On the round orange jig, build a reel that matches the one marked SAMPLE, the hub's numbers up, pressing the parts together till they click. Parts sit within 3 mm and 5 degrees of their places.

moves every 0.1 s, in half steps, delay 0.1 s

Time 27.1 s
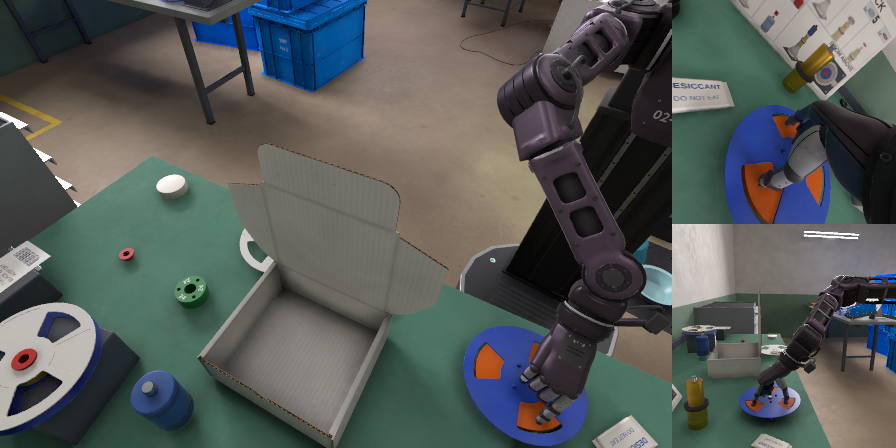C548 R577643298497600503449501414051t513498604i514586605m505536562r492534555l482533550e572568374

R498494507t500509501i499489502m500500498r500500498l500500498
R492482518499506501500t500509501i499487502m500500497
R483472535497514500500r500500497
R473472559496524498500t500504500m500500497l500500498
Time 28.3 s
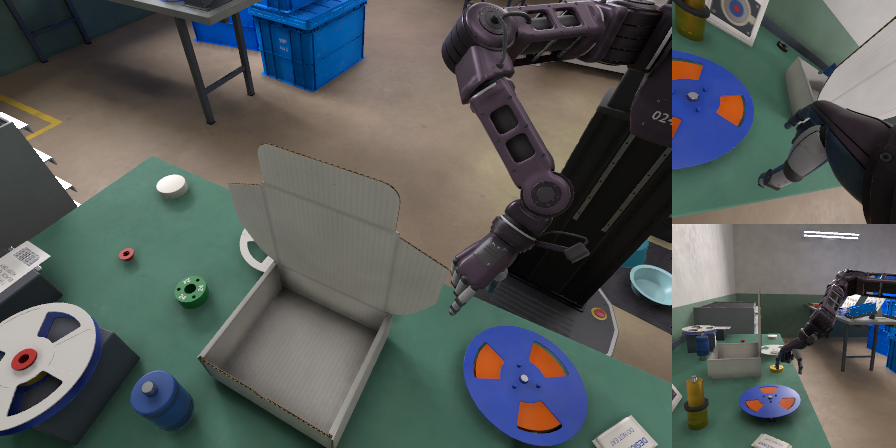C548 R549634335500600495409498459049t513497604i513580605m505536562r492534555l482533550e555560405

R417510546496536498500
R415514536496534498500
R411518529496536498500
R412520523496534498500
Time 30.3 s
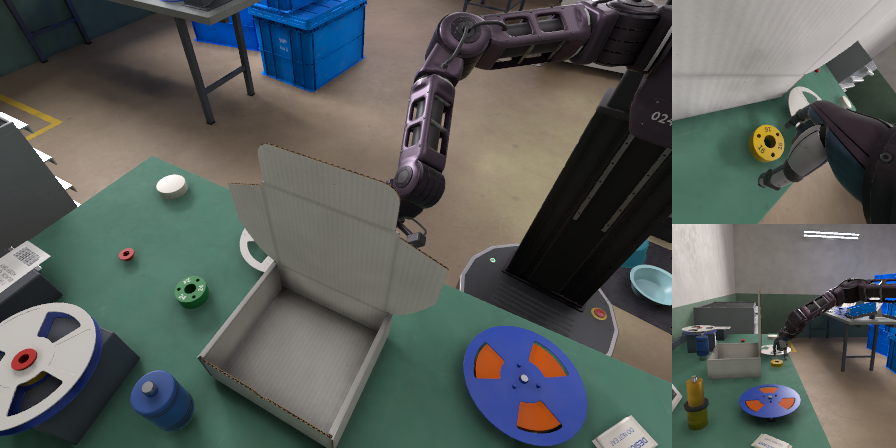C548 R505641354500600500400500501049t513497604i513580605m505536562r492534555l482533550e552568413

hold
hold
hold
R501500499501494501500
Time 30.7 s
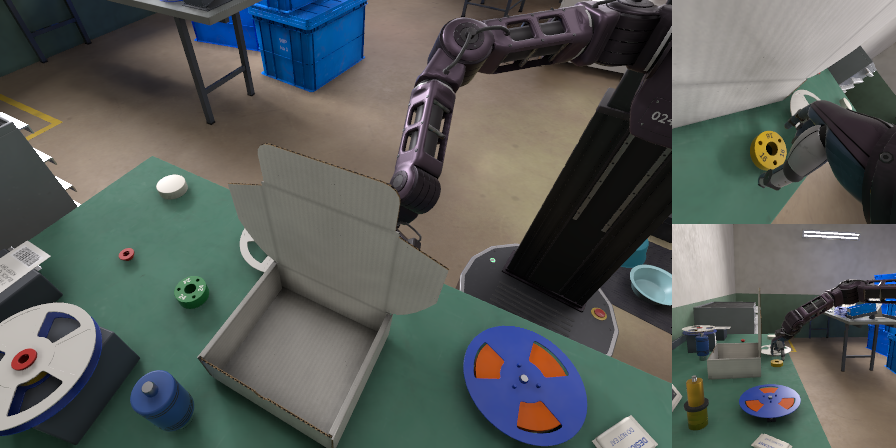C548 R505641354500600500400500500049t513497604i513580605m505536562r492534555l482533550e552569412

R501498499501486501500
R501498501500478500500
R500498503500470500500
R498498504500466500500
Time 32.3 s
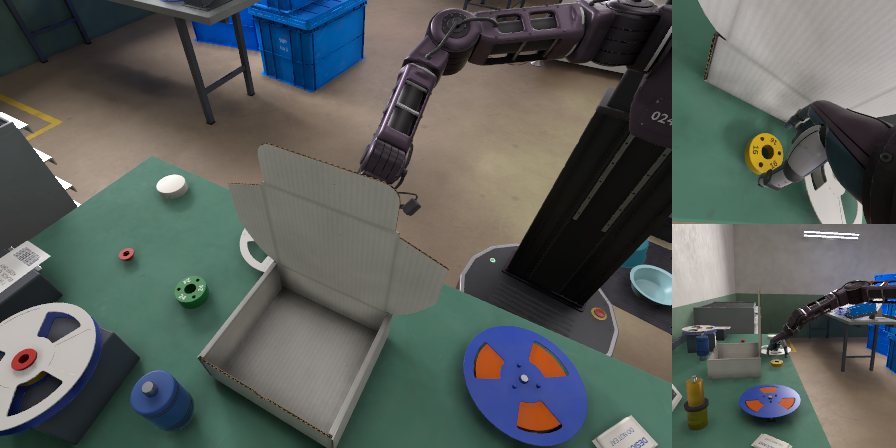C548 R503641355499600500428499430049t513497604i513580605m505536562r492534555l482533550e551569424

hold
hold
R504498502501500499500
hold
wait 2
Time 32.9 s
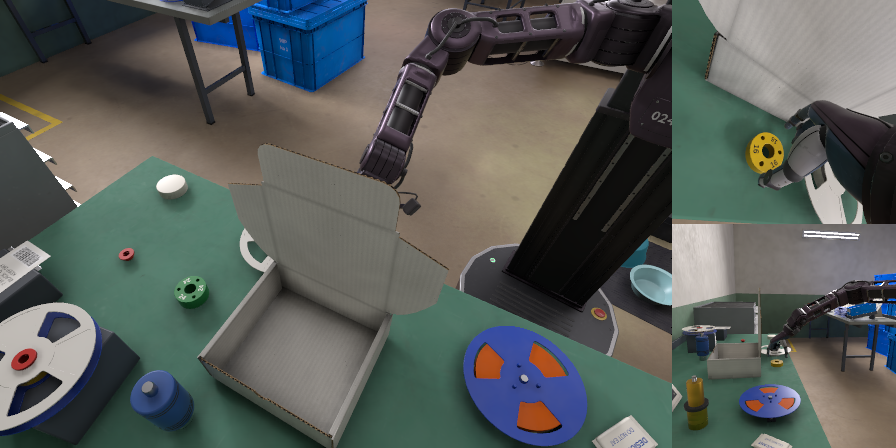C548 R503641355500600500428500430049t513497604i513580605m505536562r492534555l482533550e551569424

R503514500
R504528502
R503530500
R503526500
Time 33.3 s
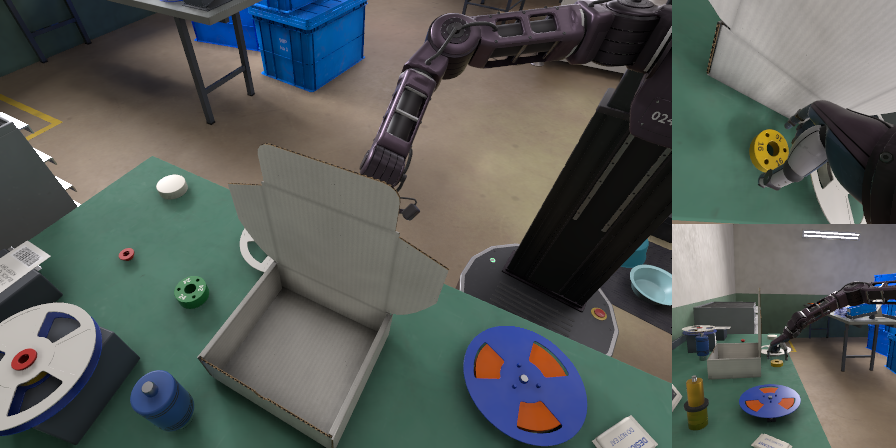C548 R503646355500600500428500430049t513497604i513580605m505536562r492534555l482533550e551572423

R503522500
R503520500
hold
R503502500
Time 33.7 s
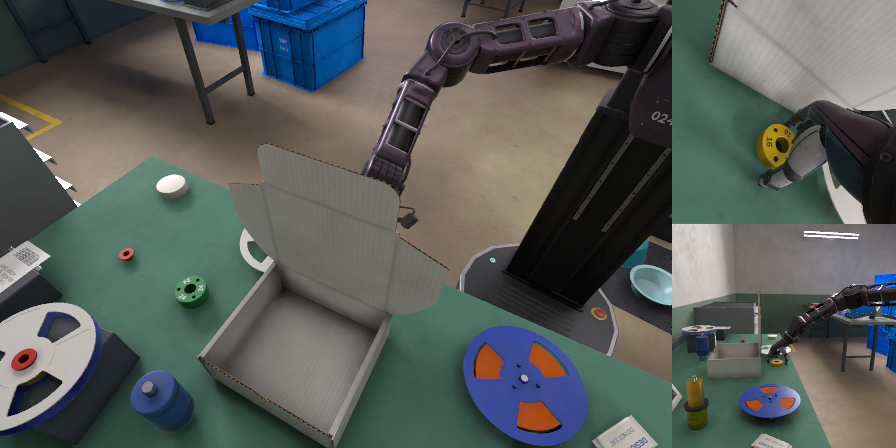C548 R503650355500600500428500430049t513497604i513580605m505536562r492534555l482533550e551574421

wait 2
Rt500504496i500495494
Rt499505494
Rt499505494i500496494
Rt500504494i500497494
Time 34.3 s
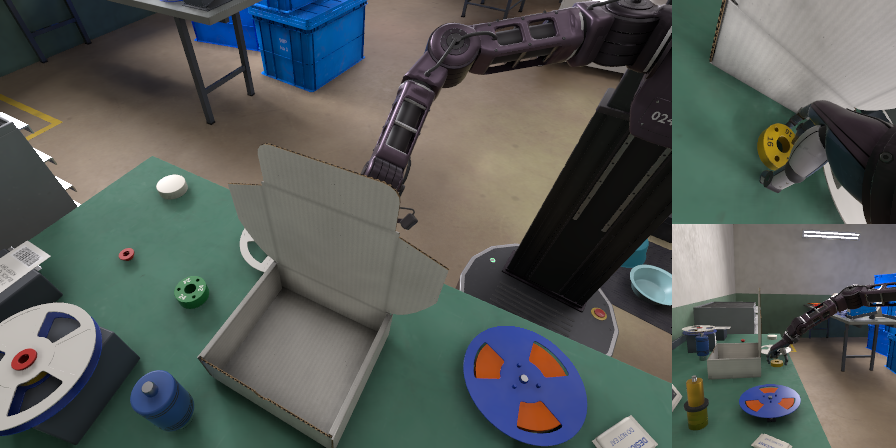C548 R503650355500600500428500430041t513502599i513575599m505536562r492534555l482533550e551574421

Rt500505493i500496494
Rt500505494i500496494
Rt500502500i500499501
Rt500504502i501495502m500500499r500500499l500500499
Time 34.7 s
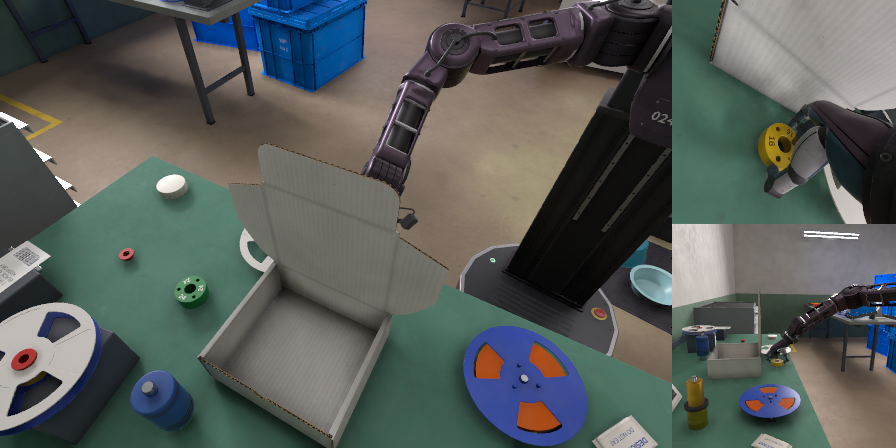C548 R503650355500600500428500430036t513506593i513573593m505536562r492534555l482533550e551574421

Rt500507503i501491502m500500497r500500497l500500498
Rt500509501i501489499l501500498
R503496500t501510499m500500497l501500498
R503494500m500500497r500500498l501500498
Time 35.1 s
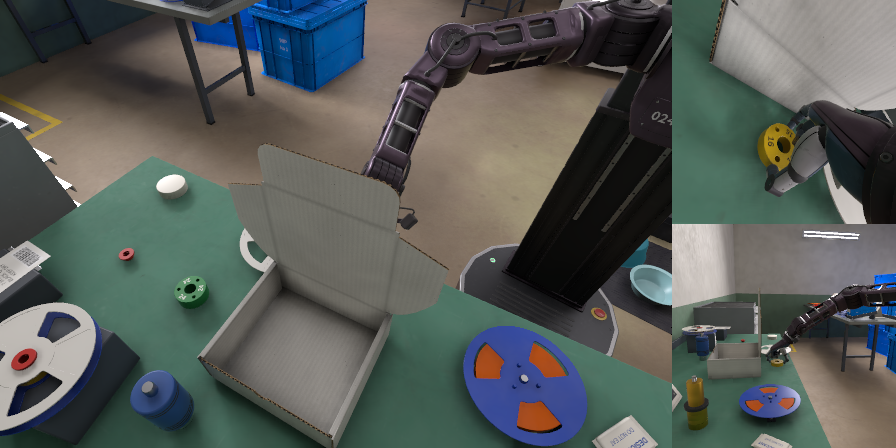C548 R503650355500600500428500430035t513506596i513571596m505537559r492534552l483533548e551574421

R503490500r500500498
R503484500t500509499m500500497r500500498l500500498
R501478501
R501476501m500500497r499500498l500500498
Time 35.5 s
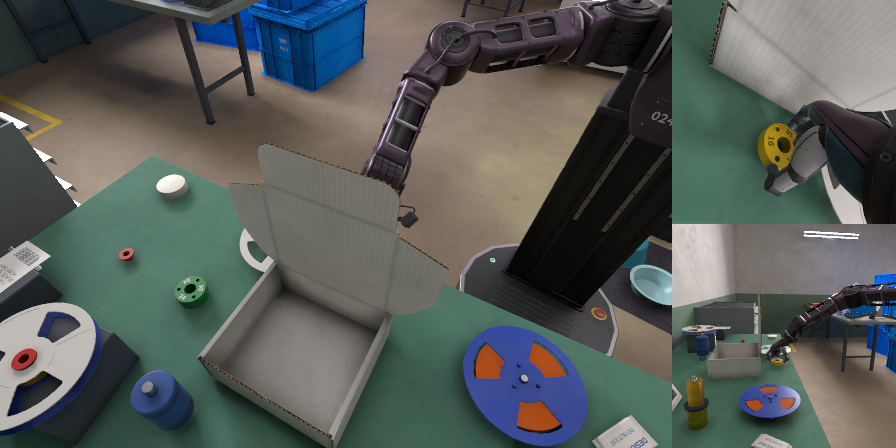C548 R503647355500600500428500430035t513506595i513572596m505537556r492534550l482533546e551572422

R503476500
R503476500
R503480500m500501498r500501498l500501499
hold
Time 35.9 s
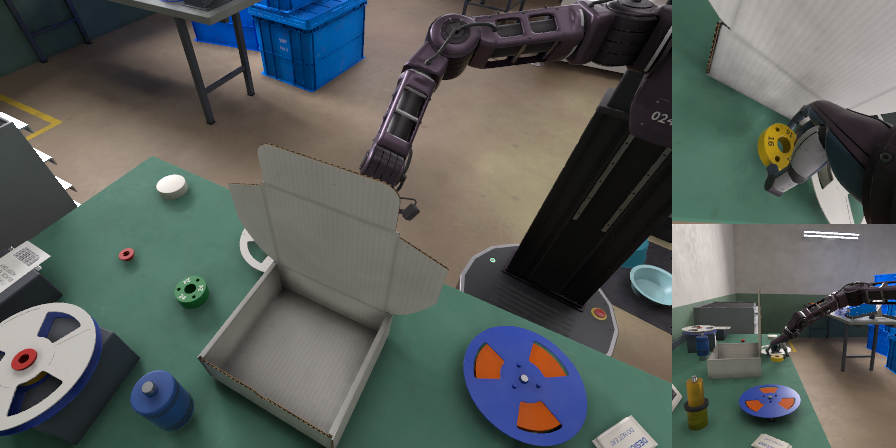C548 R503643355500600500428500430035t513506595i513572596m505537554r491534549l482533544e551570424

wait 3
Rr500501499l500501499
hold
R501498499
hold
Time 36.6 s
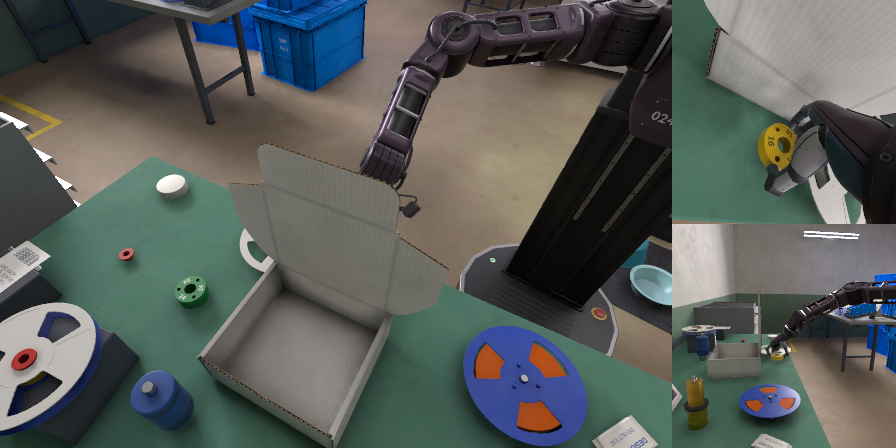C548 R503643355500600500428500430036t513506595i513572596m505538552r492535547l482535543e551570424

hold
hold
R521494499499496501500e498488507
R543488496499490501500
R568480493500482500500
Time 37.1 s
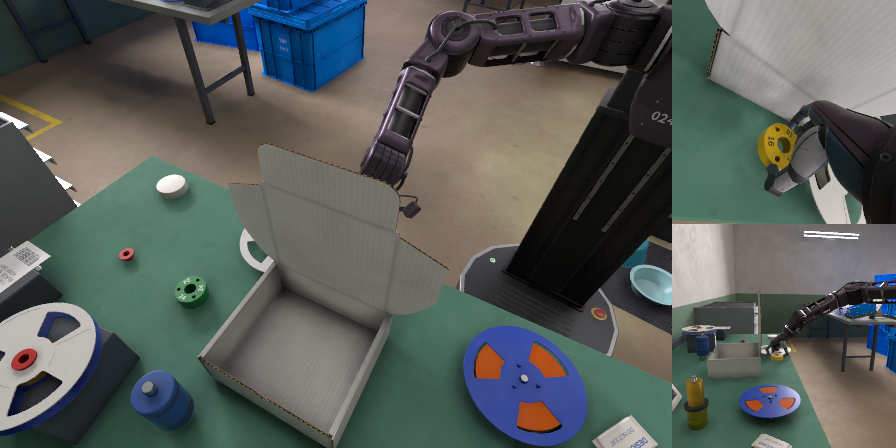C548 R507642354499600500431499428036t513506595i513572596m505538552r492535547l482535543e551568425

R589476493501478501500
R604474490501474501500
R608474489500472500500
R611474489500472500500
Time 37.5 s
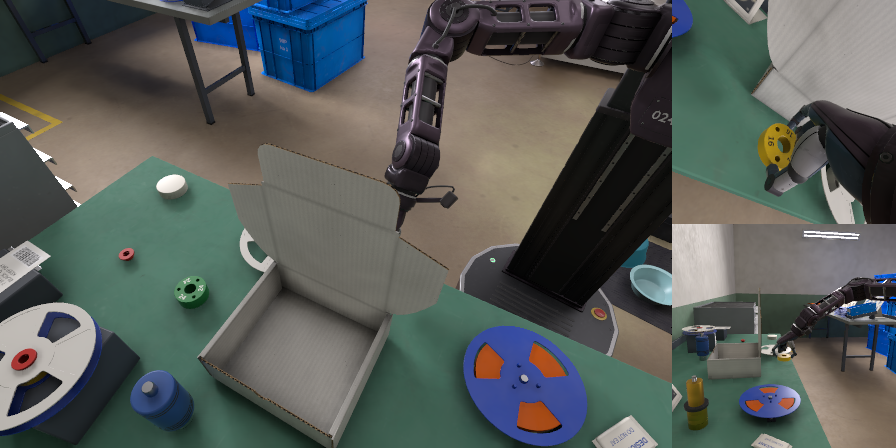C548 R525638352498600500443499418036t513506595i513571596m505538552r492535547l482535543e551565432

R611474489500472500500
R608474489503474500500
R598476490503476500500e500486497
R577480491500480500500e500486494
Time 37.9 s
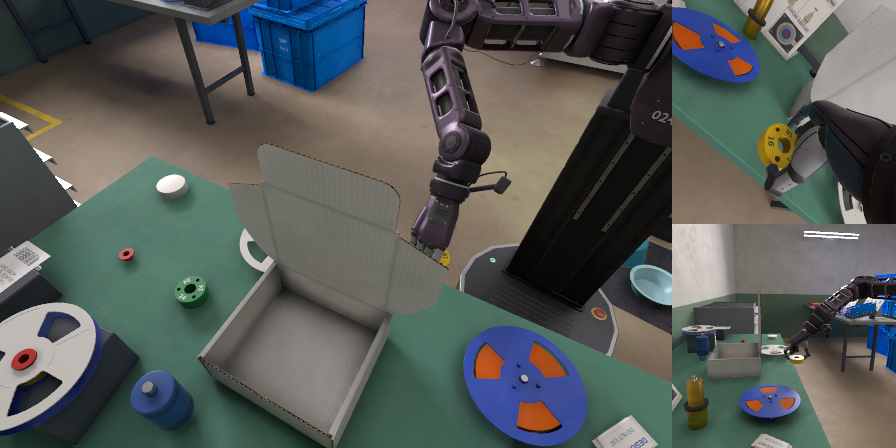C548 R547632350497600500460499408036t513506595i513571596m505538552r492535547l482535543e551563434

R554486493500486500500
R530494497501492499500
hold
hold
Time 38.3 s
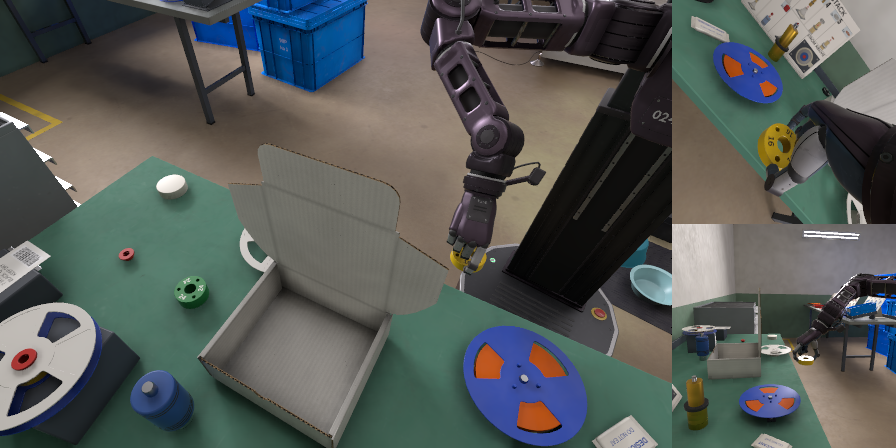C548 R557630349497600500469499405036t513506595i513571596m505538552r492535547l482535543e551562433

hold
hold
B500500501
B503497509
B507493524
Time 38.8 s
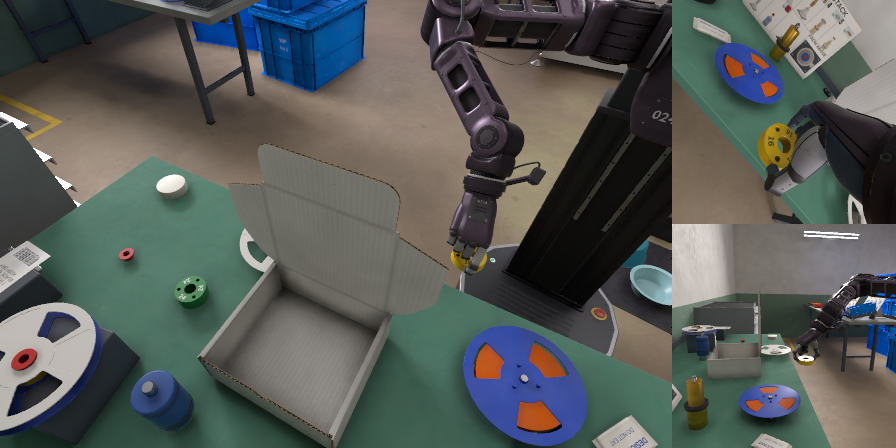C548 R557630348497600500470499405036t513506595i513571596m505538552r492535547l482535543e550562431

B512489540
B517486553
B520484561
B522482567
